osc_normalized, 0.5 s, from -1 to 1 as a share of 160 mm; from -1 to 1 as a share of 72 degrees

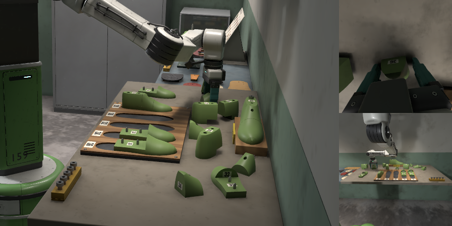R 489 514 16, 0 0 -100, 87 -49 0, 80. Base. Camera 1842 -812 566, -73 61 -31, 63 78 5

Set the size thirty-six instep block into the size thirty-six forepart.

[-0.001, -0.001, -0.006, -0.001, 0.001, -0.003, -0.11, 0.000, 0.000, 0.000]
